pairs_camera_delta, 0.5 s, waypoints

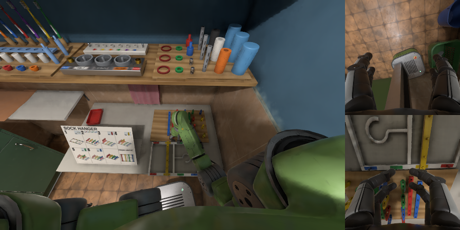R 36 164 813, -2 58 81, -100 -2 -1, 28, tips 18 -22 147, 18 22 146, -18 23 147, -18 -22 146. L -441 544 571, 0 58 82, 23 -79 56, 126, tips 18 74 147, 18 -74 147, -18 -74 147, -18 74 147. Base. Head -12 54. Camera 1652, 0 -58 -81

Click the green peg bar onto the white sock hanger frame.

R: position x=+67 y=-80 z=+57 rotation rx=+0.5 ry=+1.3 rz=+0.0 grip=+1 thumb thumb_x=+0 thumb_y=+0 thumb_z=+0 index index_x=+0 index_y=+0 index_z=+0 middle middle_x=+0 middle_y=+0 middle_z=+0 ring ring_x=+0 ring_y=+0 ring_z=+0 | L: rotation rx=+0.0 ry=+0.0 rz=+0.0 | base forward=+0 left=+0 turn_left=+0.0
